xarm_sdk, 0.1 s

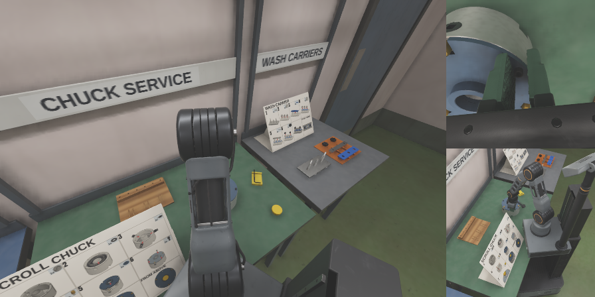R 243 -250 93, 0 -1 -100, 46 89 -1, 17. Base. Head -59 41. Camera -16 92 765, 39 -65 -65, -86 -51 0
arm.set_servo_cartesian([243.0, -250.5, 93.3, -179.6, 0.3, 152.6])
arm.set_gripper_position(150)
base.move(0.0, 0.0, 0.0)
head.move(-59.3, 40.8)

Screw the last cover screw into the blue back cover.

arm.set_servo_cartesian([234.4, -249.8, 93.2, -179.9, -0.2, 152.5])
arm.set_gripper_position(140)
base.move(-0.1, 0.0, 0.0)
